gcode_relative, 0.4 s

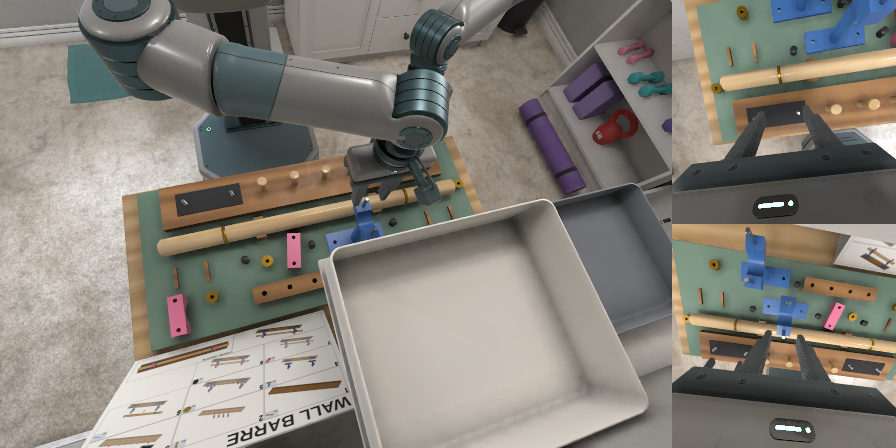R 642 200 223, 0 0 -100, 1 -100 0, 46. L 503 350 131, 26 1 -97, 1 -100 0, 69. Base. Camera 838 16 772, -27 18 -95, 25 96 11

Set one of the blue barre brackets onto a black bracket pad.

T1 G91 G1 X0.5 Y0.8 Z-26.0 A0.0 B0.0 C0.0 S45.8
